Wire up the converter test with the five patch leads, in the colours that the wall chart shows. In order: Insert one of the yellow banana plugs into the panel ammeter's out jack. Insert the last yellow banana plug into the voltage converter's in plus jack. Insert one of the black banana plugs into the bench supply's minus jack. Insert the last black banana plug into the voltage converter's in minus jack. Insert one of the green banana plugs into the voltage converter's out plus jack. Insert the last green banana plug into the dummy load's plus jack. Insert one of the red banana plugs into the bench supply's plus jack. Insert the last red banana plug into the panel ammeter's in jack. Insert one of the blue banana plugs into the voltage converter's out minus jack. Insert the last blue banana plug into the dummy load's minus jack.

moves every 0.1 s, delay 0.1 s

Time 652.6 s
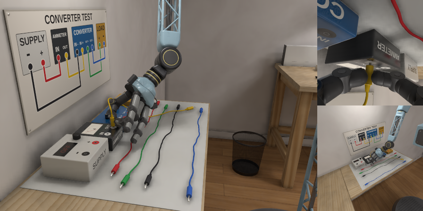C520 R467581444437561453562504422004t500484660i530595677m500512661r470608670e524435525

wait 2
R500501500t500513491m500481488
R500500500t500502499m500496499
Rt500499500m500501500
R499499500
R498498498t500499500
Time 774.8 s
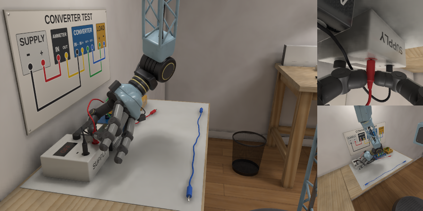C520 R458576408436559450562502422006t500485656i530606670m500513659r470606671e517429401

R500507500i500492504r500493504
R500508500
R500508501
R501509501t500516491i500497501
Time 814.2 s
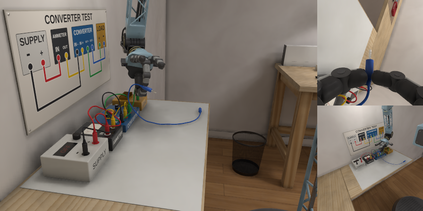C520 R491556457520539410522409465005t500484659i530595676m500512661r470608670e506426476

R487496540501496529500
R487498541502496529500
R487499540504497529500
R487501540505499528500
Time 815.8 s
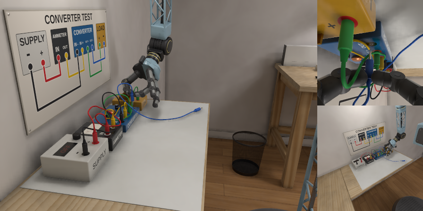C520 R477576497460562432585499448005t500484659i530595676m500512661r470608670e515424507

Rt500507496i500498501m500488493r500499501
hold
Ri500501500r500499501
Rr500499500
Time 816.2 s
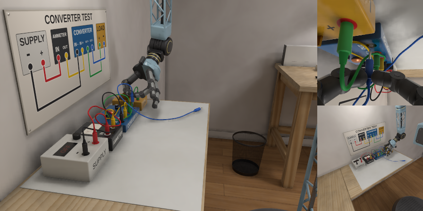C520 R477577497460562433585499448005t500484659i530593677m500512661r470607671e515424507

R500501499499500501500r500501499
R500502497499500502500
R500504496498500502500
R500505497499500502500
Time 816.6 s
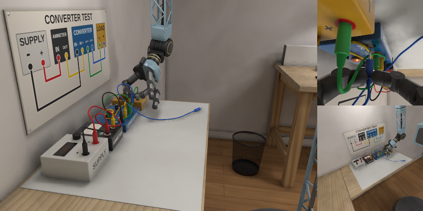C520 R477577496459561432585500448005t500483659i530594677m500512661r470603674e515425507

R500505498
R500504499
R500504500
R500504500
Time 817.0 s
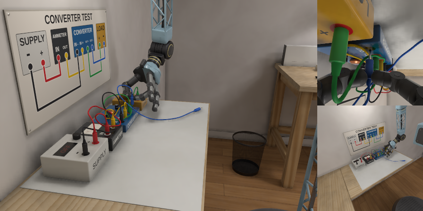C520 R477579495458560432585501448005t500483659i530594677m500512661r470603674e515427508

R500503500
R500502500499500500500
hold
hold
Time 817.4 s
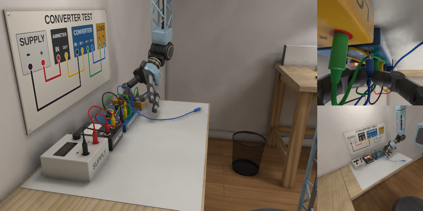C520 R477580495458559431585500448005t500484659i530594677m500512661r470603674e515429509

hold
hold
R500500499t500508495i500501499m500487492
R500501499t500509495m500485491
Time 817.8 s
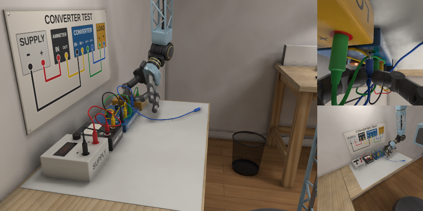C520 R477580495458559431585500448005t500483659i530594677m500512661r470603674e515429509

hold
R500502500
R500502500t500510494m500484490
R501503500
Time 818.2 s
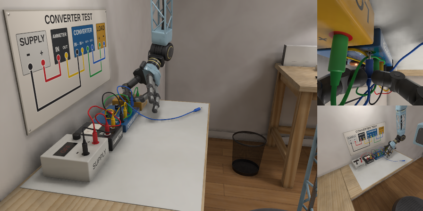C520 R477581495458559431585500448005t500484659i530595676m500512661r470603674e515429509

R500503500t500512493m500481488
R500504500t500513492m500479486
R500504500t500515491m500476484
R500504500t500517489m500474481
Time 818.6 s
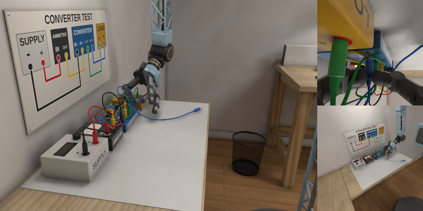C520 R477582495458559431585500448005t500484659i530595676m500512661r470603674e515430509

R500504500t500518488m500472479
R500504500
hold
hold
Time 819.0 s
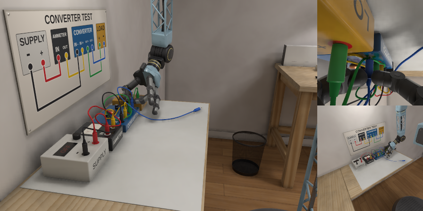C520 R477582495458559431585500448005t500484659i530595676m500512661r470603674e515431509

hold
R500501499t500510495m500484491r500503498
R500500499t500501500m500499500r500501500
R500499500t500499500m500501500
R500500500
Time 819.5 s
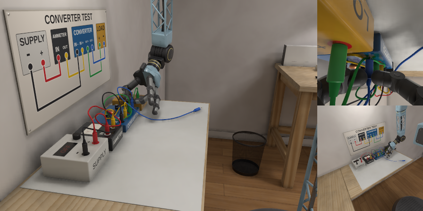C520 R477582495458559431585500448005t500483659i530595676m500512661r470602674e515431509

R499501498t500498500m500501500r500500501
R497502495i500502499m500502500r500500501
R496502493t500495500i500505498m500506500r500502499
R496501493t500495499i500517491m500506499r500512492
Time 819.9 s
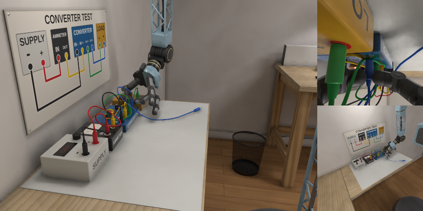C520 R477583494458559431585500448008t500482659i530595676m500513661r470603673e515432509

Ri500520488r500518487
Rt500499499i500518488m500501499r500515489
Rt500502500i500513490r500507495
Rt500506500i500510492m500496500r500510491
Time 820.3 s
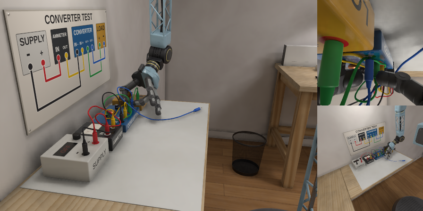C520 R476583493458559431585500448018t500478658i530615665m500519660r470614666e514432508

Rt500506500m500495500
Rt500505500m500495500
Rt500499500m500495500
Rt500505496i500497502m500490494r500498502
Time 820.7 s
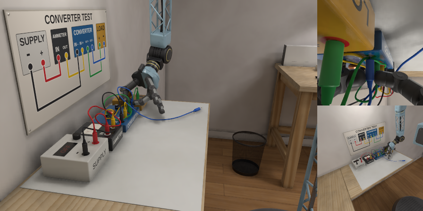C520 R476583493458559431585500448010t500482658i530624657m500515660r470623658e514432508

Rt500512492i500493506m500480487r500495504
Rt500518489i500492506m500474481r500492506
Ri500492506r500492506
Rt500517490i500492506m500474482r500492506
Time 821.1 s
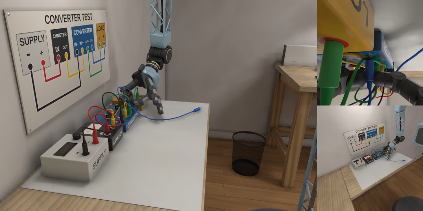C520 R476583493458559431585500448006t500483657i530619662m500513659r470619661e514432508

Ri500492505m500474483r500492505
R500500500i500492505r500492505
R500501500i500492505r500492505
R500502500t500516491i500492504r500493504
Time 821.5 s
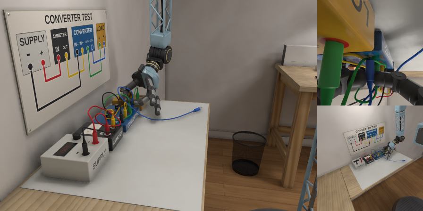C520 R476583493458559431585500448006t500484656i530609668m500513659r470609668e514432508

R500503500i500492504r500493504
R501505500i500493504r500493504
R501506500
R500507500i500495503r500494503
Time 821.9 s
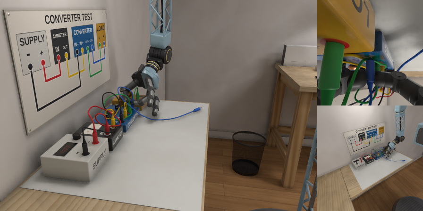C520 R476584493458559431585500448005t500484656i530599674m500513659r470601673e514432508

R500508500
R501509500
R501509500
R501510500
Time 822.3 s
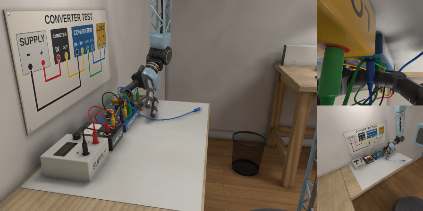C520 R475584493458559431586500448005t500485655i530595676m500513658r470595676e514433508

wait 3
R501510499
R501511499
R501512499
hold
R502512500
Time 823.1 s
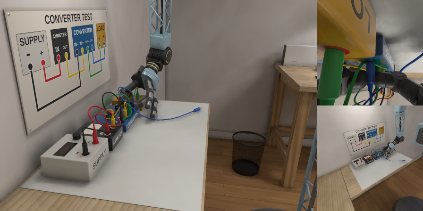C520 R475585492458559431586501448005t500485654i530595676m500513657r470595676e514434507

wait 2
R502512499
R502513499
R502514499
R502515499
hold
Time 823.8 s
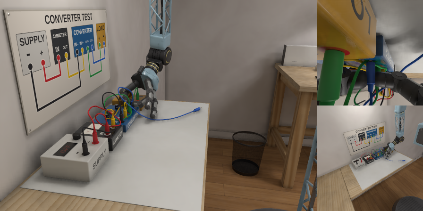C520 R475585492458559431586501448005t500485654i530595676m500513657r470595676e514434507

hold
hold
hold
R502514500
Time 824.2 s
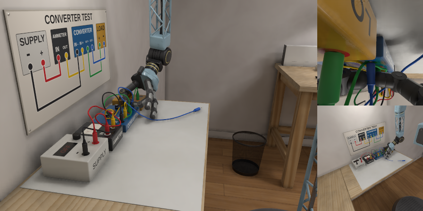C520 R475585492458560432586501448004t500485653i530595676m500513657r470595676e514434507

R502515499
R502516499
R502516499
R502512500
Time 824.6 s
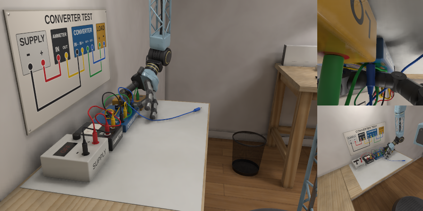C520 R475586492458560432586501448004t500485654i530595676m500513657r470595676e514435507

hold
hold
R502505500
R501500499
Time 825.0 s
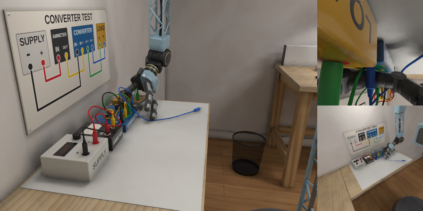C520 R475587492459560431586500449004t500485654i530595676m500513657r470595676e514435507

R500500499t500510496i500508496m500481490r500507497
R500500499t500500501i500517491m500496498r500520489
Rt500493503i500527482m500507502r500523486
Rt500493502i500522484m500508502r500521485
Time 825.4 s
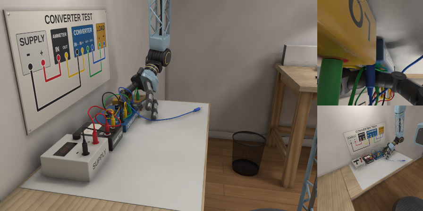C520 R475586492458560431586500448006t500484656i530603673m500513658r470603672e514435507

Rt500493502m500508502
Rt500495501m500504501
Rt500496501m500501500
R501499501
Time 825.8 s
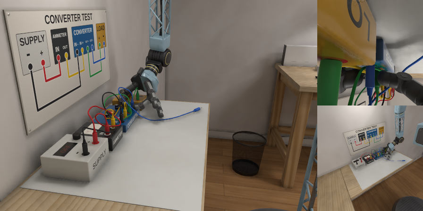C520 R475587492458559431586500448020t500477658i530624658m500521660r470623658e514435507

R503494504500501500500
R505487509499502500500
R508481512495507500500t500501500
R510479513491512500500t500502500
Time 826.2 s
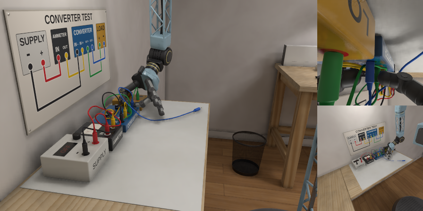C520 R476584493457559431585500447023t500475658i530624657m500521660r470624657e515433508

R510482512486518499500
R508485509483521499500
R508489506482523499500
R507490505482523499500
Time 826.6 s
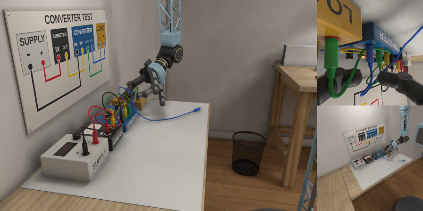C520 R479577498445550433574491433022t500476658i530624657m500521660r470624657e520430519

R507490505481522497500t500501499
R507490505481521495500
R509490505481521494500
R511490504480521493500
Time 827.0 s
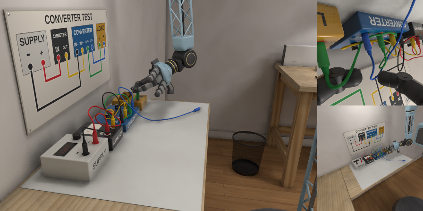C520 R481572500425535444546467418022t500476658i530624657m500521660r470624657e528432531

R514491504480521492500t500502499
R514492503480521492500
R515493502480522491500t500502499
R514493502480521490500
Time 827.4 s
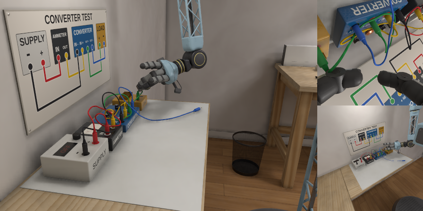C520 R484568502415529457520442421020t500477658i530624657m500521660r470624657e535432540

R512493502480520490500
R511493501480520491500t500499500
R512495500480520491500
R513495500481520491500
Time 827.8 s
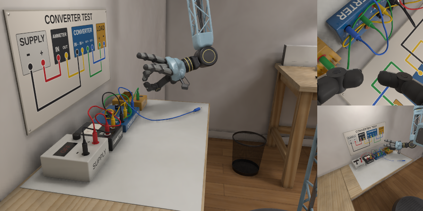C520 R489565503409532474490421439020t500478657i530624657m500521660r470624657e542431547

R513496500481519490500
R513497500482519490500
R513497500482519490500
R513498499482520490500
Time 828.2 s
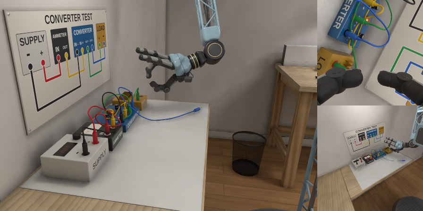C520 R494563504409539490465412468021t500477658i530624657m500521660r470624657e549429552

R513498500482521490500
R513499499483521490500
R512499499484521489500
R512500498484521489500
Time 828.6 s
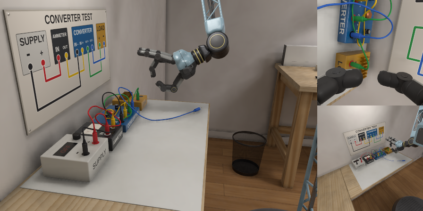C520 R499563504414551505449414503021t500477658i530624657m500521660r470624657e554427557

R512500499485522489500e511493507
R512500500485522490500
R512500499486523490500
R511500499488524490500
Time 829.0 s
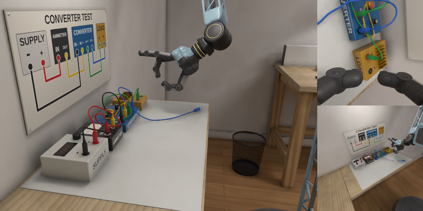C520 R505564504426565516444427538021t500477658i530624657m500521660r470624657e559424559

R511501498489524489500
R511501499489525489500e501495500
R511501500489525490500e501497499
R511502500490526490500e499499498
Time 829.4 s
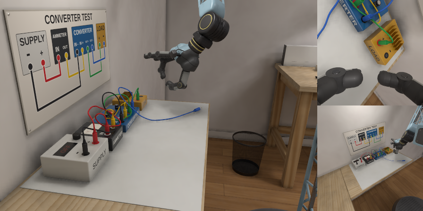C520 R510564504443578526453443567021t500477658i530624657m500521660r470624657e559422560

R511502500492526490500e496500496
R511502500494526490500
R511502500494526491500
R511503500495527491500e496506498
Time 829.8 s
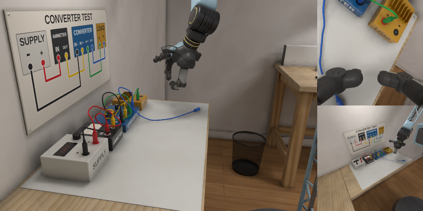C520 R515565504465588533475457587021t500477658i530624657m500521660r470624657e559421559

R510503500496528491500
R510504500498528492500
R510504501500528492500e492514496
R510504500501526493500e493515497
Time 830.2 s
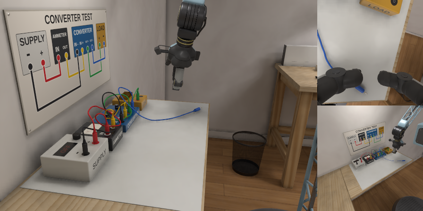C520 R520566504488592536506464593021t500477658i530624657m500521660r470624657e558424559

R506502500501517495500
hold
hold
R500500500
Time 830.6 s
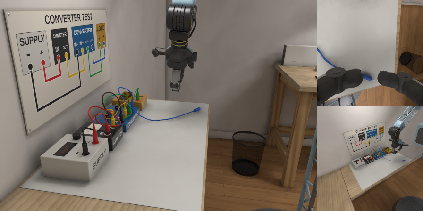C520 R523567504504592538527462589021t500477658i530624657m500521660r470624657e556428558

R500500500500500500500
R502501500500506499500
R506503501502516497500
R510505501503525495500e495518497
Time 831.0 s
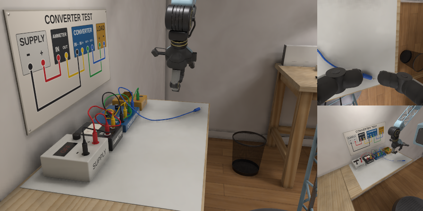C520 R524567504507592538531462587021t500477658i530624657m500521660r470624657e556428558

R511506500505528495500e494520497
R511506500507528495500e493521496
R510506500508528496500e494519497
R509507500508528497500
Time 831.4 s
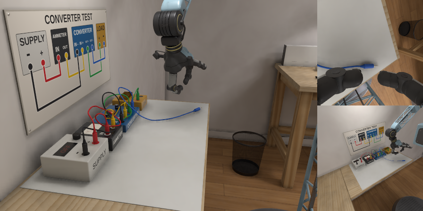C520 R528570504527588539558453567021t500477658i530624657m500521660r470624657e553435557

R510507501510527499500
R511509501512526499500
R510509500513526500500e494517495
R508509501513526501500e497517497
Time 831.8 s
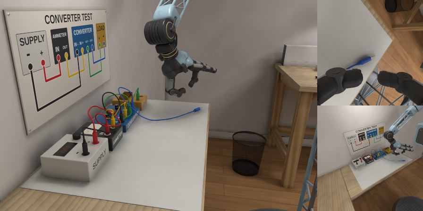C520 R532572504541583538575446538021t500477658i530624657m500521660r470624657e551442555

R508510501513525503500e498517497
R508510501514524504500e498515497
R508511500515524506500
R507512500516523507500
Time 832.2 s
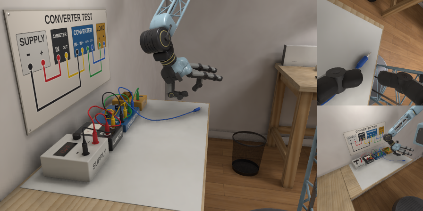C520 R536576504552578536584445499021t500477658i530624657m500521660r470624657e550449554

R507512500516523508500
R505512500515522509500
R504512500515521512500e504509502
R504512500514519513500
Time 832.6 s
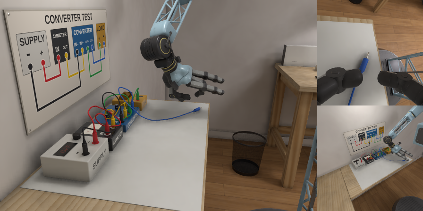C520 R539581504555576536582461457021t500477658i530624657m500521660r470624657e549453553

R504511500512517512500
R503511500510513510500
R502512500507510507500
R502513499505507505500
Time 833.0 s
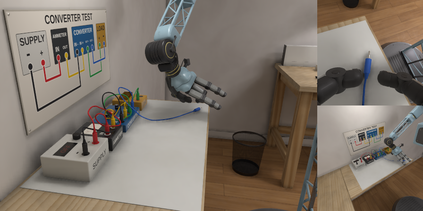C520 R540586505550578537574483435021t500477658i530624657m500521660r470624657e551456553

R501512500
R500508500501501501500
hold
R500501500
